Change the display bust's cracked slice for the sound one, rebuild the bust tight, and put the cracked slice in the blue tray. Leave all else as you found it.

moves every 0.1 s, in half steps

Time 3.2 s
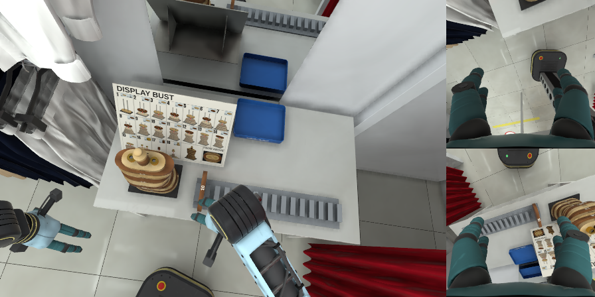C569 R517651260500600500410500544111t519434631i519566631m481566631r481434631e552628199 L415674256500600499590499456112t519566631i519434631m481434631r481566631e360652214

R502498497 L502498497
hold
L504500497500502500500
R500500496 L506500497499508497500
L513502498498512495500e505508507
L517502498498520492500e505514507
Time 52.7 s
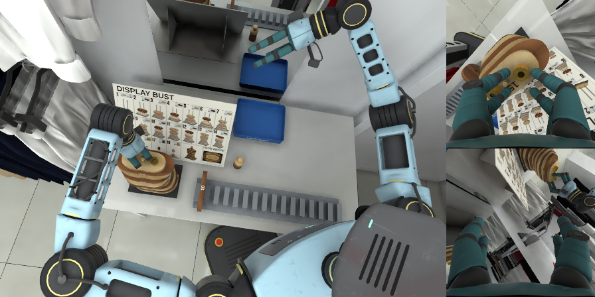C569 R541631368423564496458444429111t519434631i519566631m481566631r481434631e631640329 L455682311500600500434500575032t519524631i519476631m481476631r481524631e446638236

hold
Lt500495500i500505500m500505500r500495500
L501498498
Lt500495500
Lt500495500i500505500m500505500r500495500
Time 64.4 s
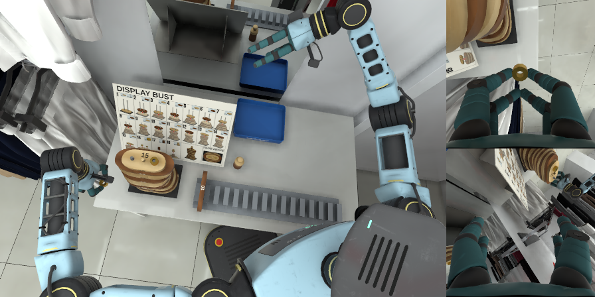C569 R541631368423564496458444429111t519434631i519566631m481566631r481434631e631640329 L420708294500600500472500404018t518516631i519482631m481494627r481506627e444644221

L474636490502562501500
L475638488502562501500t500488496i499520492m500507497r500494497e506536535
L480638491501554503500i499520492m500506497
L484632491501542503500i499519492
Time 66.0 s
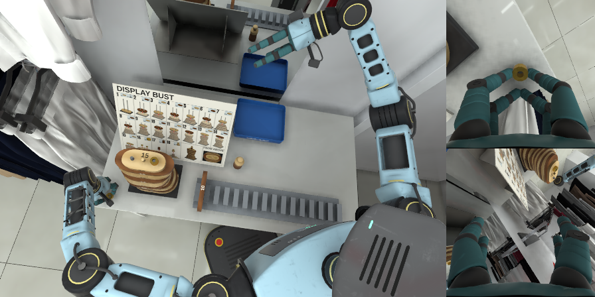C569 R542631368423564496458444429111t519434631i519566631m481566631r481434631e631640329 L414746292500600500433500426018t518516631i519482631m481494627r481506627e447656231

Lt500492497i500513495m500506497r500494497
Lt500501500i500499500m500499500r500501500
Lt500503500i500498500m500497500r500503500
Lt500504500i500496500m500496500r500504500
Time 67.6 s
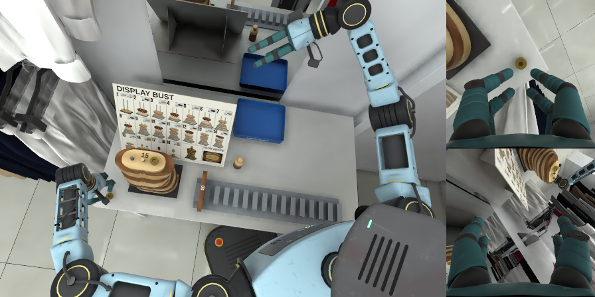C569 R541631368423564496458444428111t519434631i519566631m481566631r481434631e631640329 L414732292500600501433500426031t518525631i519478630m481479630r481521630e445652226

L501360498
L501360498e494460483
L503360499e495462488
L503360499e498464492
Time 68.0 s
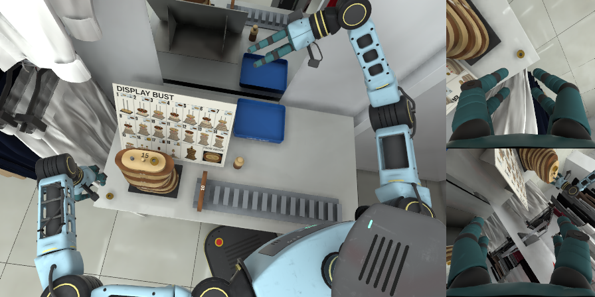C569 R541631368423564496458444429111t519434631i519566631m481566631r481434631e631640329 L414710292500600501433500426038t518527631i519473631m481473631r481526631e444645221

L504360497e497468496
L504360497
L503358499
L503358499
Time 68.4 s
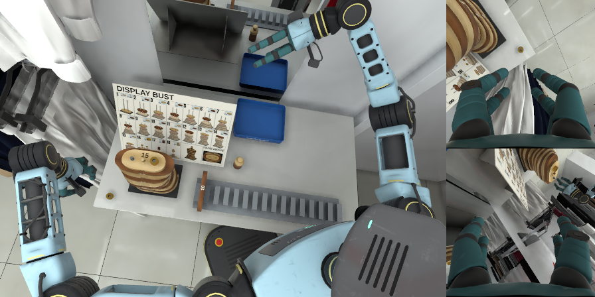C569 R541631368423564496458444429111t519434631i519566631m481566631r481434631e631640329 L414688292500600501433501426038t518527631i519473631m481473631r481526631e444640220

L513366501498508499500
L530378503498526499500
L552404509497548501500
L576440515497570501500
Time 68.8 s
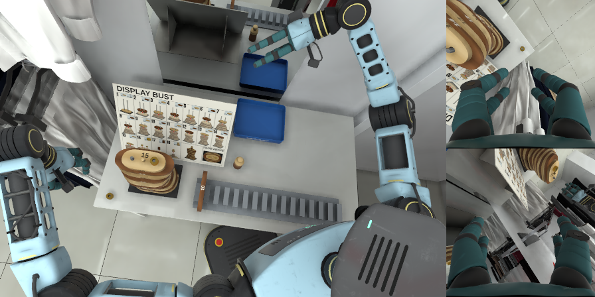C569 R541631368423564496458444429111t519434631i519566631m481566631r481434631e631640329 L419669293500600501422500437038t518527631i519473631m481473631r481526631e444636223

L593470517497586501500
L601488520498596499500e502492505
L604496519498598499500
L606498520499600497500
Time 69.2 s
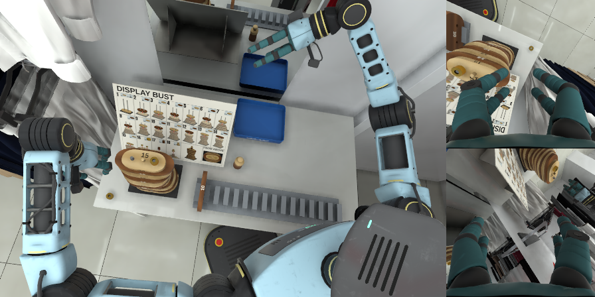C569 R541631368423564496458444429111t519434631i519566631m481566631r481434631e631641329 L434667296499600500401499484038t518527631i519473631m481473631r481527631e444635223

L606498520499600497500
L606498520499600497500
L606500520499600497500
L606500520498600499500
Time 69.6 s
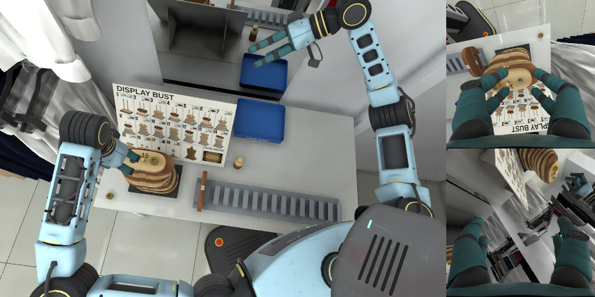C569 R541631368423564496458444429111t519434631i519566631m481566631r481434631e631641329 L450667300499600500408499538038t518527631i519473631m481473631r481527631e444635226

L597512519500592500500
L585536515500580500500
L563550510501558498500
L537548504499534497500
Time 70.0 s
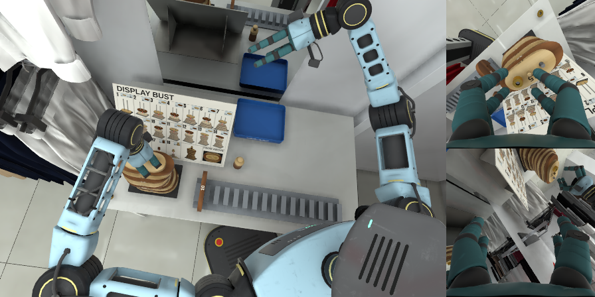C569 R542631368423564496458444429111t519434631i519566631m481566631r481434631e631641329 L463673302499600500431499573038t518527631i519473631m481473631r481527631e445636230

L516534500
L505518498
hold
hold
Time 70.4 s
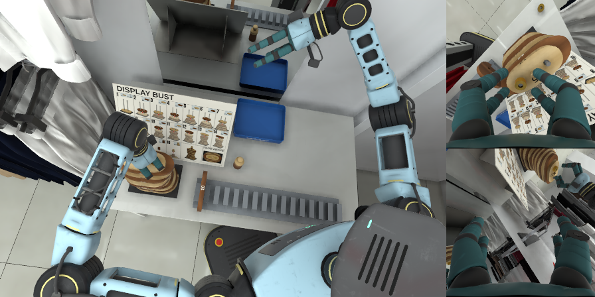C569 R541631368423564496458444429111t519434631i519566631m481566631r481434631e631641329 L464676303500600500434500575038t518527631i519473631m481473631r481527631e445638230

hold
L503512499502500501500t500499500i500501500m500501500
L503524499t500494499i500509498m500509498r500492499e498502495
L503536499t500499500i500501500m500501500r500499500e498506495
L502538497t500493498i500511497m500512497r500489497e499502493
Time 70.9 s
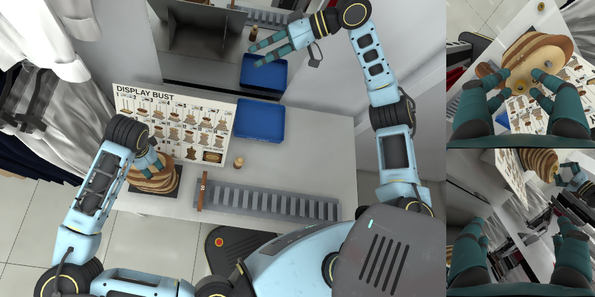C569 R541631368423564496458444429111t519434631i519566631m481566631r481434631e631640329 L464679303500600500434500575030t518523631i519477630m481477630r481523630e444638230

L502528497t500502501i500498501m500498501r500502501e499504497
hold
Lm500494501
Lt500501500
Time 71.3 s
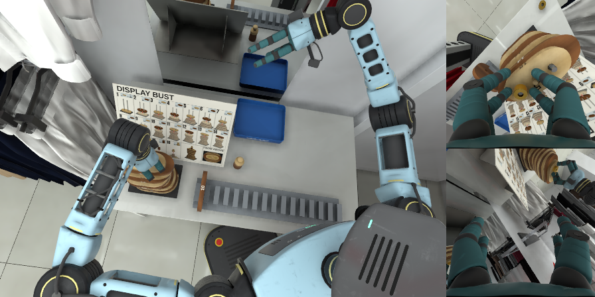C569 R541631368423564496458444429111t519434631i519566631m481566631r481434631e631640329 L464683303500600500434500575032t518525631i519476631m481476631r481524631e444638229

hold
Li500499500
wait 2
Lt500488500i500512500m500511500r500489500
hold
Lt500495500i500505500m500506500r500495500
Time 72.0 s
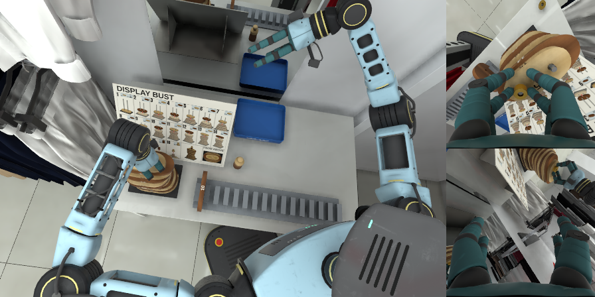C569 R541631368423564496458444429111t519434631i519566631m481566631r481434631e631640329 L464682303500600500434499575015t518515631i519484631m481481631r481519632e444638229

Lt500489495i500518492m500519493r500480492
Lt500480488i500532480m500534480r500464479
Lt500475485i500537473m500541472r500457471
L503500499t500483490i500526481m500540473r500459472
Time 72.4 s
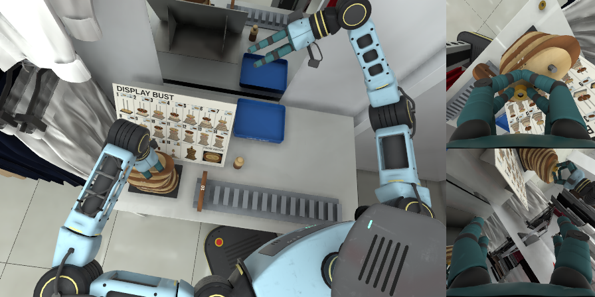C569 R541631368423564496458444428111t519434631i519566631m481566631r481434631e631640329 L464683302500600500434500575000t518506626i519497625m481483630r481516631e444638229

Lt500483489i500526480m500541471r500458470
Lt500482489i500527480
Li500527480r500458470
Li500527479m500541470r500458469
Li500527478
hold
Lt500482488m500541470r500458469
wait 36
L506498501500492500500
L509498500500478500500
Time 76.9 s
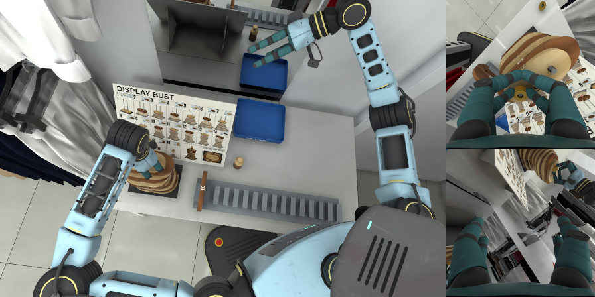C569 R541631368423564496458444428111t519434631i519566631m481566631r481434631e631640329 L464683302500600500434500575000t518506626i519497625m481484630r481516630e444638229

L513500498503456499500
L516500495503432499500
L521500496503404499500
L526498498500380500500m500541470
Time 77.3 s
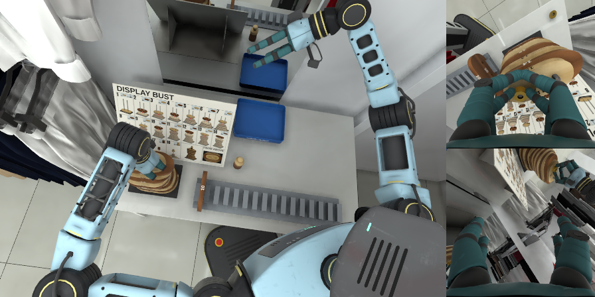C569 R541631367423564496458444428111t519434631i519566631m481566631r481434631e631640329 L465683301500600501414499551000t518506626i519497625m481484630r481515630e444639228

L529498502500362500500
L528498507500352500500e502496513
L528498511501348498500m500540471e503492515
L524498514501346498500
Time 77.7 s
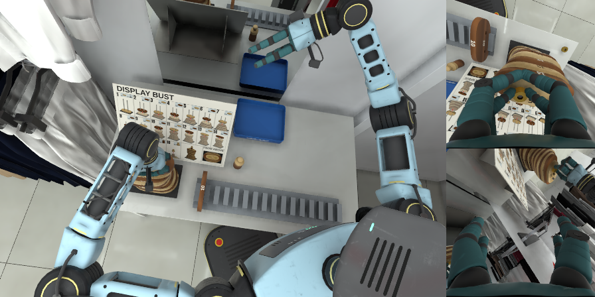C569 R542631368423564496458444428111t519434631i519566631m481566631r481434631e631640329 L469683301499600500403499476000t518506626i519497625m481485630r481514630e444638229

L520500518501346498500
L515498522501348498500t500482489
L508498527502348501500r500460470
L502498526502348501500i500527479
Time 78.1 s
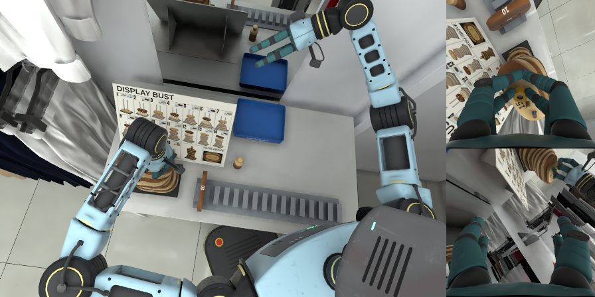C569 R542631368423563496458444429111t519434631i519566631m481566631r481434631e631641329 L474683303500600499452499412000t518506626i519497625m481485630r481514630e445638233

L494498527502346501500e505496524
L486498524503346499500m500540472e505490519
L481498522502346501500r500461471
L477498517502346501500
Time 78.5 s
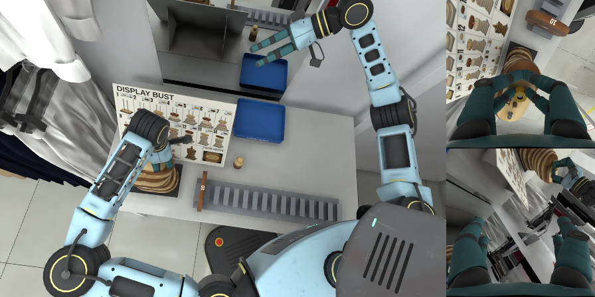C569 R543631369423563496458444429111t519434631i519566631m481566631r481434631e631640329 L474683309500600499534499406000t518506626i519497625m481485630r481514630e446637237

L471498511502346501500
L469498506502348501500
L468498500502348501500m500539472e500498500
L467498498502348501500e499496497
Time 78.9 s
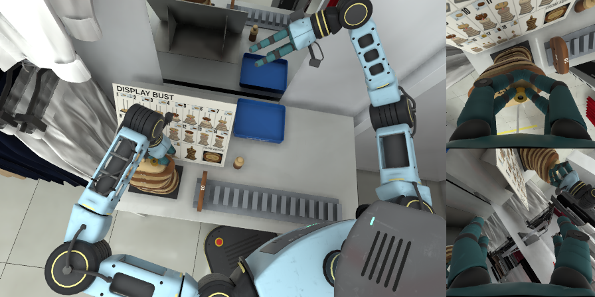C569 R542631369423563496458444429111t519434631i519566631m481566631r481434631e631640329 L471683311501600499593499462000t518506626i519497625m481486629r481514630e446638238

L467498493502348501500e498496495
L471498486500348500500t500483489i500526479e497498489
L479498484500374500500e497500489
L488498484500418500500i500526480m500538473e498500495
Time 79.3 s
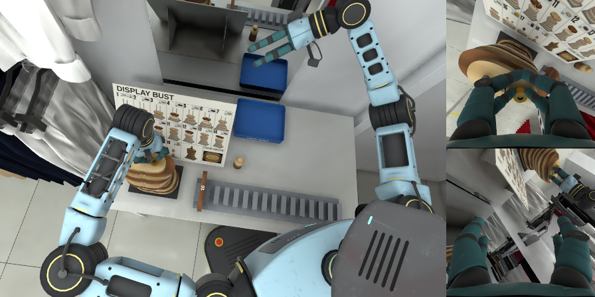C569 R541631369423564496458444429111t519434631i519566631m481566631r481434631e632640329 L466683311501600500591499542000t518506626i519497625m481486629r481514630e446637236

L498498487499460502500
hold
hold
Lr500461472
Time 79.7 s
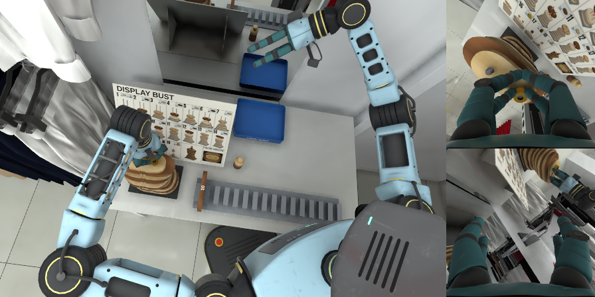C569 R541631368423564496458444429111t519434631i519566631m481566631r481434631e632640329 L465683311501600500582499557000t518506626i519497625m481486629r481514630e446637236

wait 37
Lt500483490
Lt500488494i500519487m500531481r500468480
Lt500503501i500500499m500512494r500487494
Lt500516504i500482505m500493501r500507500
Lt500518504i500478505m500489501r500512501
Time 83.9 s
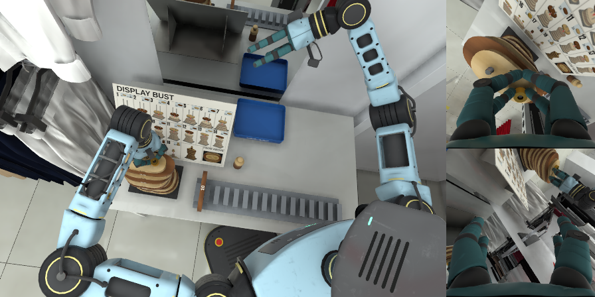C569 R541631368423564496458444429111t519434631i519566631m481566631r481434631e632640329 L465683311500600500582499557001t518511628i519494626m481484630r481516630e446637236

Lm500488502r500512501
Li500489502m500491501r500509501
L500500500m500497500r500503500
hold
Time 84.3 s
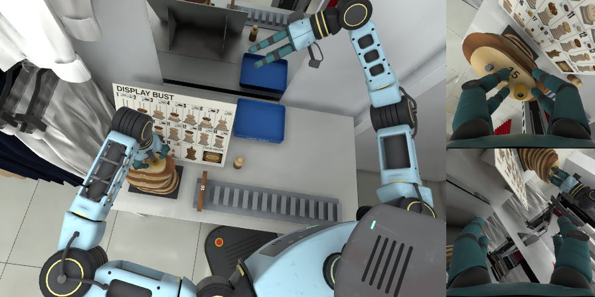C569 R542631368423564496458444428111t519434631i519566631m481566631r481434631e632640329 L465682310500600500582500557034t518525631i519475631m481473631r481527631e446637236

Lm500501500r500499500
Lm500501500
hold
hold
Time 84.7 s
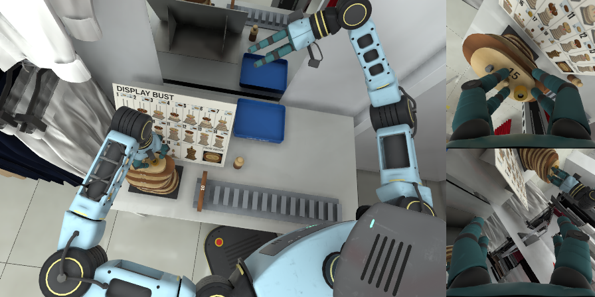C569 R542631368423564496458444428111t519434631i519566631m481566631r481434631e632640329 L465682310500600500582500557034t518525631i519475631m481474631r481526631e446637236

hold
L505498496500508500500t500498500i500503500m500503500r500497500
L510498494500522500500t500491498i500514497m500514497r500486497
L516498495500560500500t500495499i500507498m500507498r500493498
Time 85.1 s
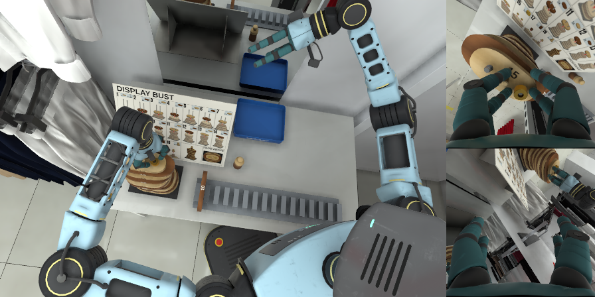C569 R541631368423564496458444429111t519434631i519566631m481566631r481434631e632640329 L466682310500600500586500551023t518520630i519481630m481481630r481520630e446637236

L521498500500598500500t500501501i500498501m500498501r500501501
L523498499500628500500i500493502r500505502
L526498498500642500500e503500511
L525498496500646500500r500502500e502498508
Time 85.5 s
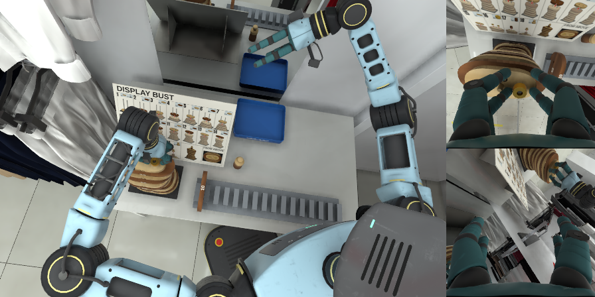C569 R542631368423564496458444428111t519434631i519566631m481566631r481434631e632640329 L470682309500600500599500486030t518523631i519477631m481478631r481523632e446638237

L523498492500648500500m500498500e501498503
R501500498 L521500487500650500500m500497500
L517500482500650500500m500499500
L514500478500650500500
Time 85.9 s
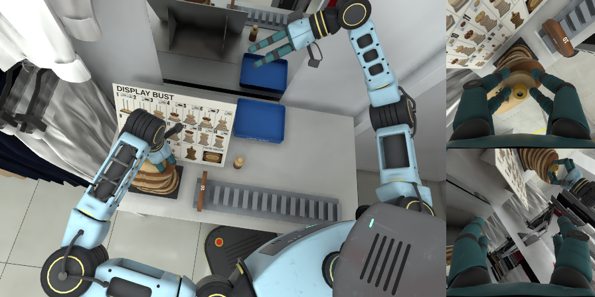C569 R541631368423564496458444429111t519434631i519566631m481566631r481434631e632640329 L473682308500600500556500417031t518523631i519476631m481476631r481524631e446638237

L509498475500648500500e498500487
L506498473497648501500e497496485
L500498475497648501500
L497498476497648501500
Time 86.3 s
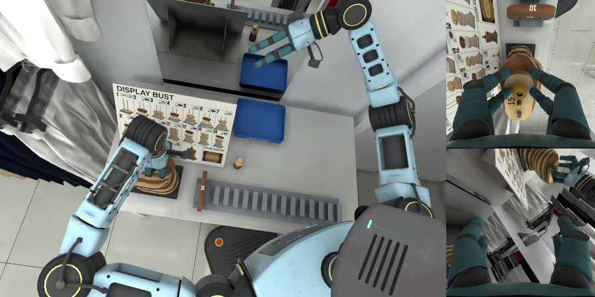C569 R542631368423564496458444429111t519434631i519566631m481566631r481434631e631641329 L473682304499600500477500403031t518523631i519476631m481476631r481524631e445637234

L492500477500648500500
L487500479500650500500
L483500481500650500500
L480498487499650502500e497500485
